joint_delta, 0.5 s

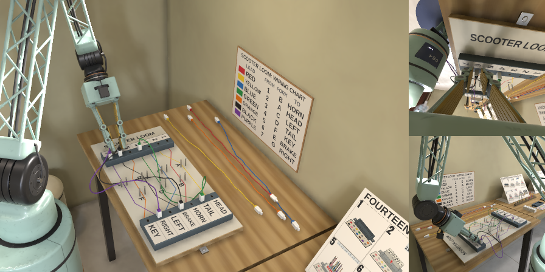R joints -14 33 129 -30 56 -13, 453 -40 76, -41 -53 -74, 79 -61 0, 24. Torso joints 17. Camera -565 -784 1029, 75 30 -59, 39 -92 4

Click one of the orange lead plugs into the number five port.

R494456480529536462500
